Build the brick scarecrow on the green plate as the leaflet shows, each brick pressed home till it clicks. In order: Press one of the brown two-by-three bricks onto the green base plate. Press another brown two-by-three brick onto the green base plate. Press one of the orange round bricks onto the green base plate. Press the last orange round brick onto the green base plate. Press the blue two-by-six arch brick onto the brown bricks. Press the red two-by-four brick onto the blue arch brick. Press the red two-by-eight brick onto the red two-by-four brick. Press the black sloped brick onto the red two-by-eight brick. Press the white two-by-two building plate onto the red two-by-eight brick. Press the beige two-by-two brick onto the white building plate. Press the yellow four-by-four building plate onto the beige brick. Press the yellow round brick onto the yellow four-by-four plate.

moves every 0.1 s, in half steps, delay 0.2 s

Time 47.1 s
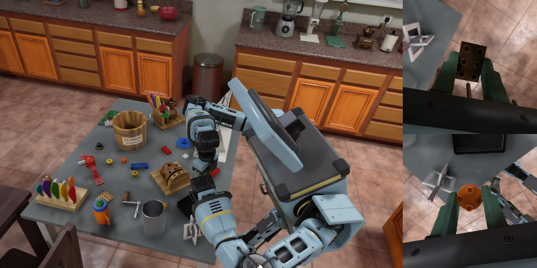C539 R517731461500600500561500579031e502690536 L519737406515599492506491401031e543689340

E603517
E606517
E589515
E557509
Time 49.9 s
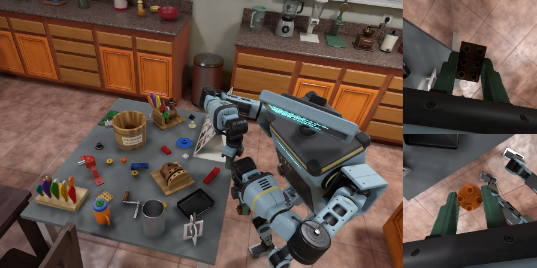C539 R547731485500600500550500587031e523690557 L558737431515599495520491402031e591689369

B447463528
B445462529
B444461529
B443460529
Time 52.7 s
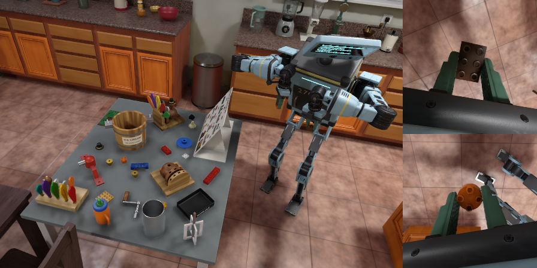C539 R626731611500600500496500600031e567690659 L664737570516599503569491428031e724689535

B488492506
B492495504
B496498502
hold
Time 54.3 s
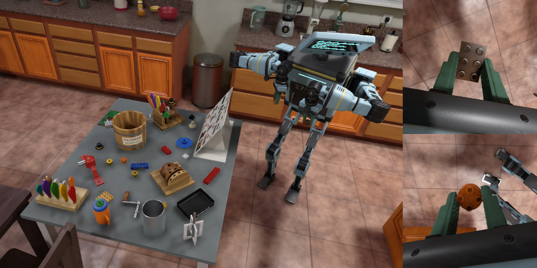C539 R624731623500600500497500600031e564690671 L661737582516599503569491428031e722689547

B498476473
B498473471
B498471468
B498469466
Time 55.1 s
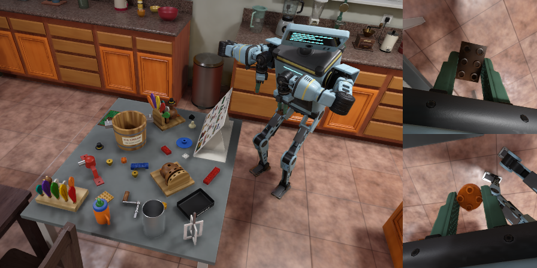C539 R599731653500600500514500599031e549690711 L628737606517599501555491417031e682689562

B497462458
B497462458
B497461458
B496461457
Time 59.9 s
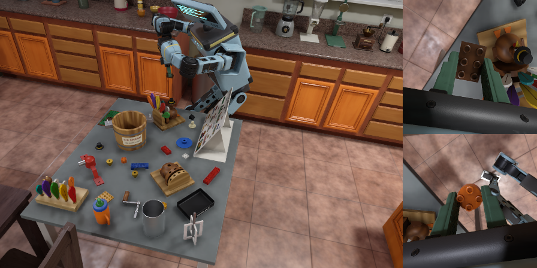C539 R448731748500600500551500586031e425690820 L458737693515599494519491402031e490689631

B566490516
B563490515
B559491515
B555491514
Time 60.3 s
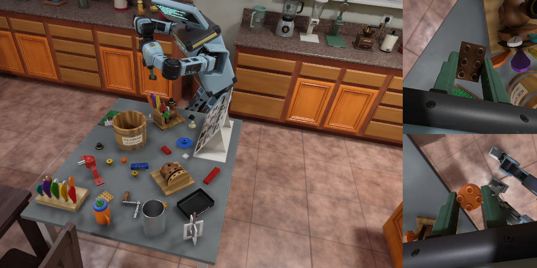C539 R419731737500600500547500588031e392690808 L431737683516599495524491403031e467689622

B552492513
B548493511
B543493510
B538494509
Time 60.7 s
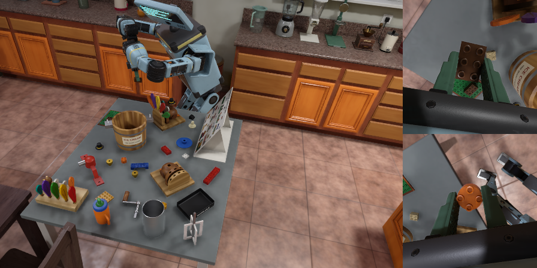C539 R395731726500600500543500590031e365690796 L410737673516599496528491404031e448689614

B532495508
B527495507
B521496505
B515498504
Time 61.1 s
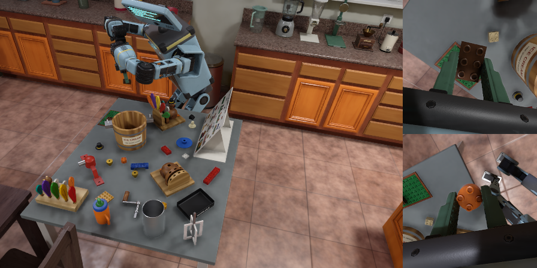C539 R379731719500600500540500592031e347690788 L395737666516599496531491405031e435689608

B509499502
B504499501
hold
hold
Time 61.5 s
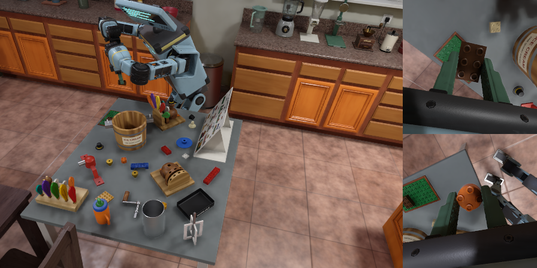C539 R372731715500600500539500592031e339690784 L389737662516599496532491406031e429689605

hold
hold
L494518497501506497500
L486540494502514495500
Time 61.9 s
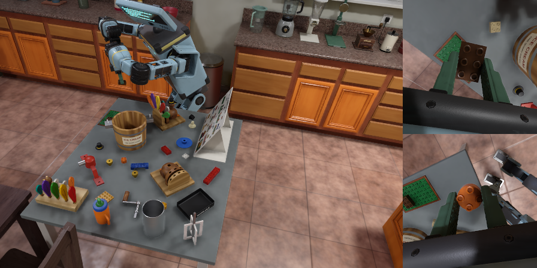C539 R372731715500600500539500592031e339690784 L389737663516599496532491406031e429689605

L475564491503522492500
L469580489504528491500
L467592488505532488500
L464596487505534488500e475548522
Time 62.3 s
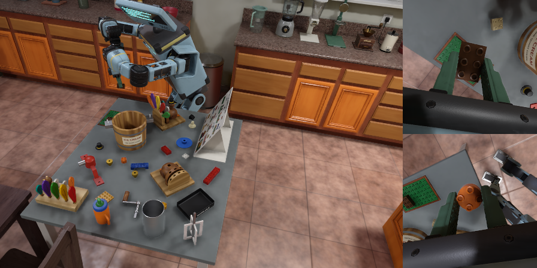C539 R372731715500600500539500592031e339690784 L386745661519598496522491403031e427694606

L466596486506534490500e474546527
L468594487506532490500e476548528
L474590489508530489500e479546529
L480582492506526490500
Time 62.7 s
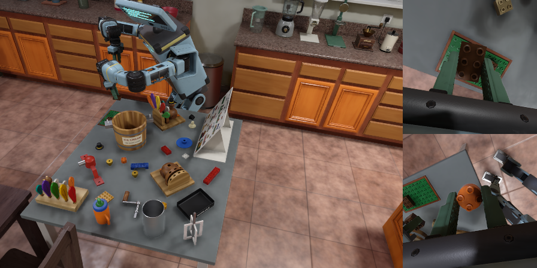C539 R372731715500600500539500592031e339690784 L378766659527596494497495400031e422705611

L489562497504518495500
L497546499
L500522500500502500500
L500506500
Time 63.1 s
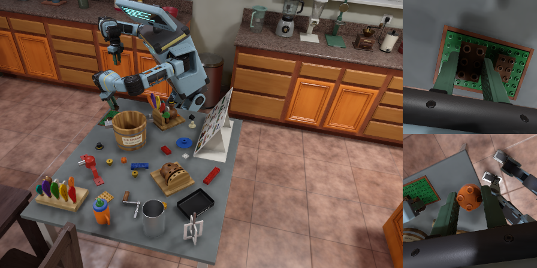C539 R372731715500600500539500592031e339690784 L374783657533594493478500403031e418714617

hold
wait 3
L503500501
hold
hold
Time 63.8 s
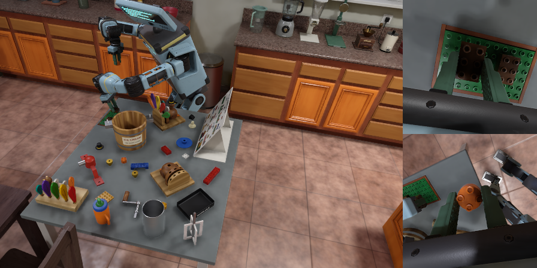C539 R372731715500600500539500592031e339690784 L374786657533594492477500403031e418716618

hold
L496514500500502500500
L490528498
L493534499
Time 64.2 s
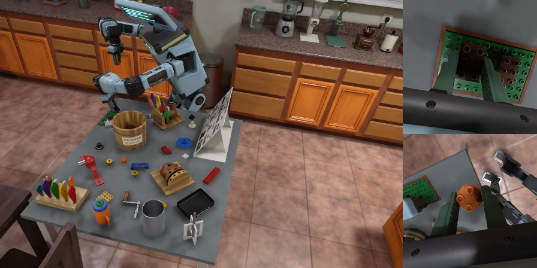C539 R372731715500600500539500592031e339690784 L374787657533594492477500403031e418716617

L495530498
L497522499
L499514498
L499510498
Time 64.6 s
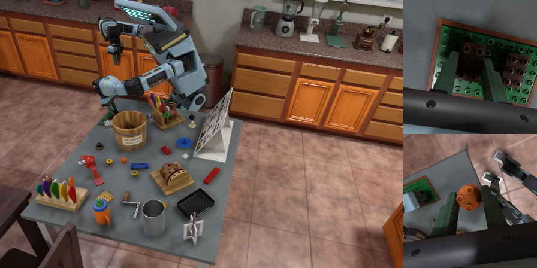C539 R372731715500600500539500592031e339690784 L373794656533594492476500403031e417720620

L500510500
hold
hold
L502514499
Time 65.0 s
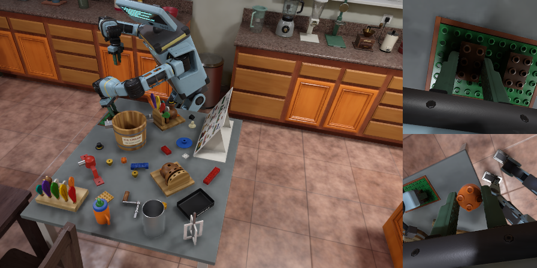C539 R372731715500600500539500592031e339690784 L373795656533594492476500403031e417721620

L503520501501500502500
L503522501
L504524500501500502500
L504526500
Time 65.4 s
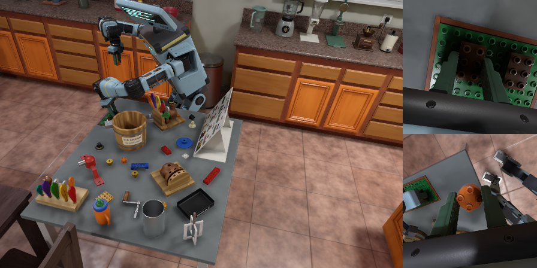C539 R372731715500600500539500592031e339690784 L373796656532594492476500403031e417721620

L504524500
L503516501
L503506501
L500500500501500497500e496494502
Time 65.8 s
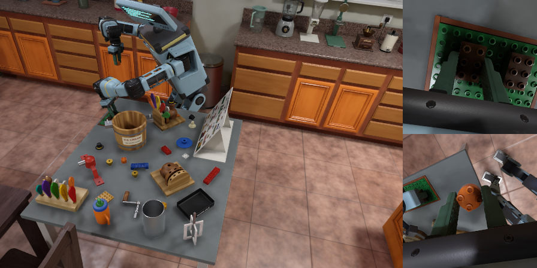C539 R372731715500600500539500592031e339690784 L373796656532594492476500403031e417721620

L500496500
hold
L500496500
hold
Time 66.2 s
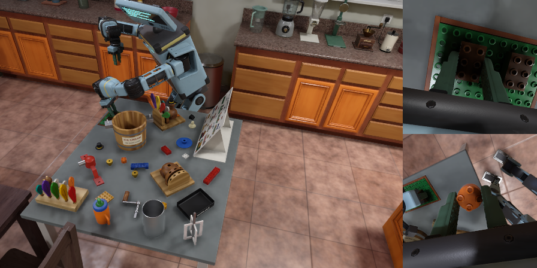C539 R372731715500600500539500592031e339690784 L373796656533594492476500403031e417721620

hold
L501502502
L500506500500500500513
hold
hold
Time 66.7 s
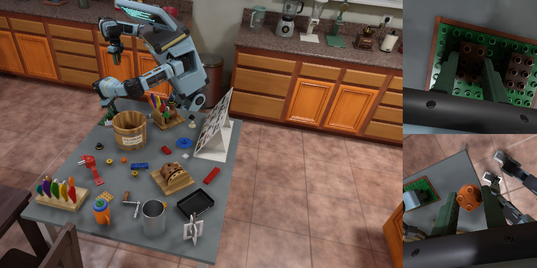C539 R372731715500600500539500592031e339690784 L373795656533594492476500403031e417721620

hold
hold
hold
L501482502
R499502498 L501462497501502502500
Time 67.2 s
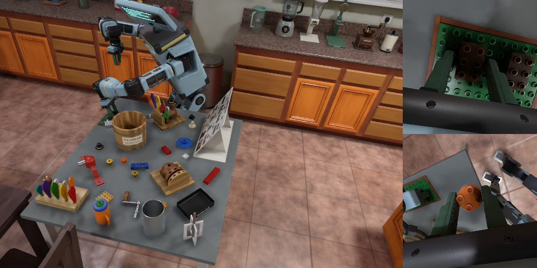C539 R372731715500600500539500592031e339690784 L373796656533594492476501403044e417721621

R499514485501502502500 L498442479505510504500
R498530470504506503500 L497432459508518507500
R494548449505510504500 L495432439509522509500
R491562435506512508500 L497440425510524511500e541456449
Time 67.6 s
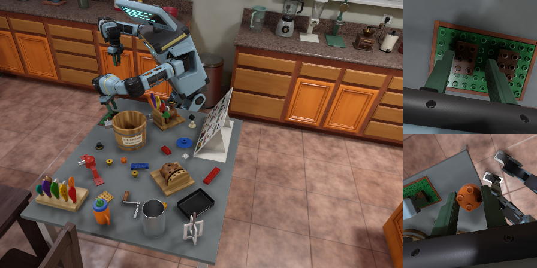C539 R372733713499600501540499592031e339691782 L372786654530595493471502404044e418717617

R492572428506514508500 L498444418510526511500
R492574425506514508500 L496446414510526511500
R490574424506514511500 L496448414508524511500
R490574424506514511500 L496448414506524511500
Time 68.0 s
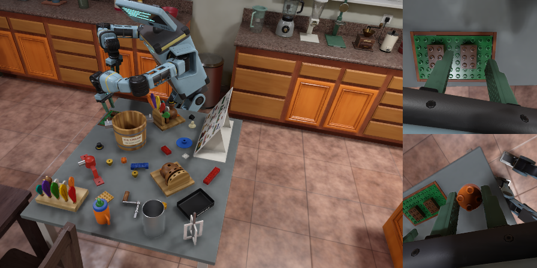C539 R370747699495600507549497587031e340696768 L372773637522598495453506412044e427708607

R491574423505514509500 L496450414506524511500
R491574426505514509500e533528422 L496450414506524511500
R489576427506514511500 L496450414506526511500
R491578430504514512500 L496450414506526511500e532474483
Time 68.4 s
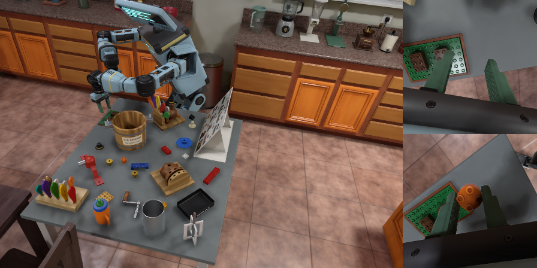C539 R368763682490599512558496581031e345703750 L371762618512599497437506422044e437703599

R494578440504514512500 L495452417506524511500
R494572454503512510500 L496454423504522512500
R495560473501508506500 L496466441502518508500
R497544490 L497474459501512506500
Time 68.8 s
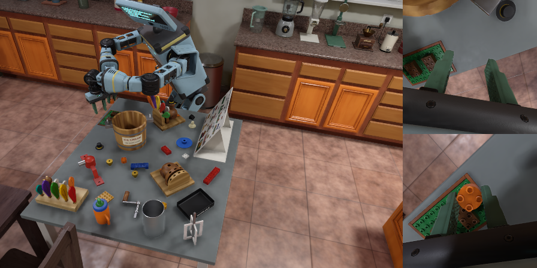C539 R367780668483597518567498574031e354711733 L369751600504600500424503436044e444698595

R499524498500500500500 L499486480
R498508501
hold
hold
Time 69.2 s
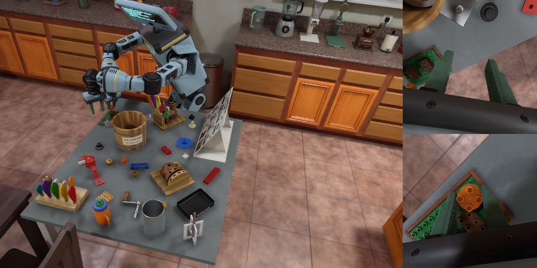C539 R366788666482597519568498573031e359717729 L369746592500600501419501441044e446696594

hold
hold
R503500501
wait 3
R501512497498502501500
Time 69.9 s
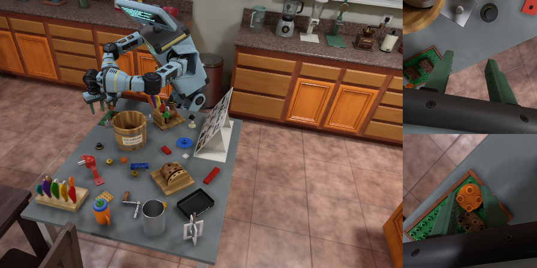C539 R366788666482597519568498573031e359717729 L369746592500600501419501441044e446696594

R500522496
R499524498
R498518501
R497514504
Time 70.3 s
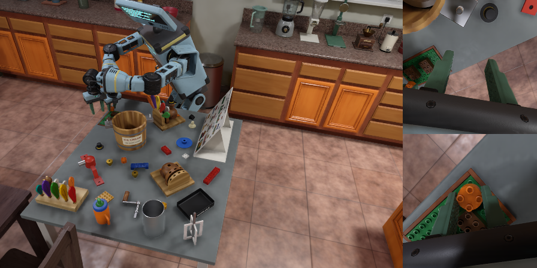C539 R366791666482597518569499572031e359718729 L369746592500600501419501441044e446696594

R497510504
R499508503e498498501
R498508501e498498501
R498506501e499498503
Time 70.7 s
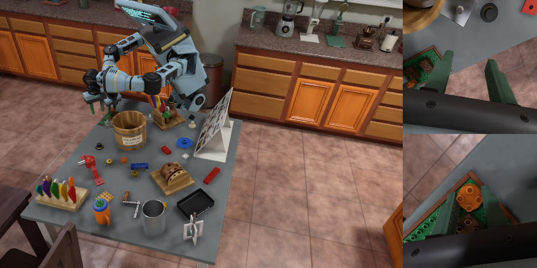C539 R366794666482597518569499572031e360720729 L369746592500600501419501441044e446696594

hold
hold
hold
R500510500500500500500
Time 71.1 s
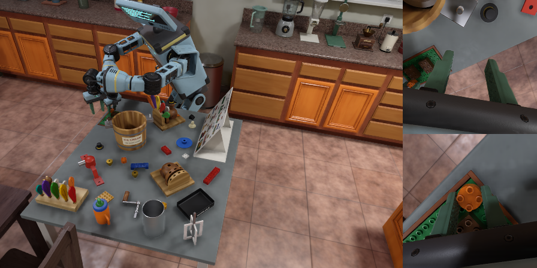C539 R366794666482597518569499572031e360720729 L369746592500600501419500441044e446696594

R500516500
R498518501499500498500
R499520503
hold
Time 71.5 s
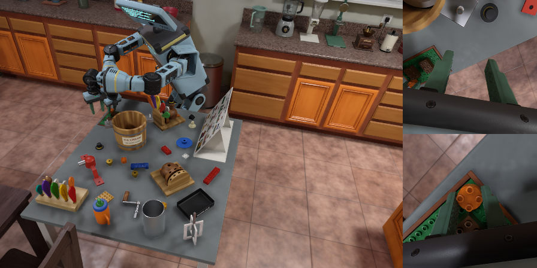C539 R366795666482597518569499572031e360720729 L369746592500600500419500441044e446696594

hold
R500512500
R500506500500500500500
R500500500
R500496500
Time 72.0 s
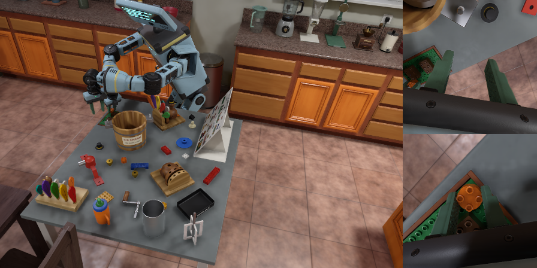C539 R366795666482597518569500572031e360720729 L369746592500600501419501441044e446697594

R500494500
hold
hold
hold
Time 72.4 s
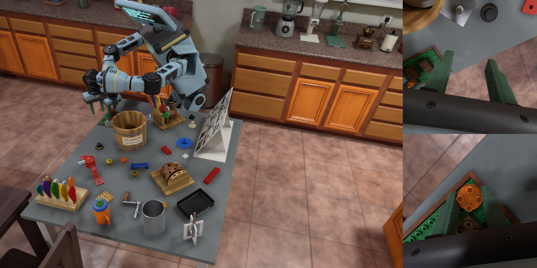C539 R366794666482597518569500572031e360720729 L369746592500600501419501441044e446696594

R500502500
R500504500500500500513
hold
hold
hold
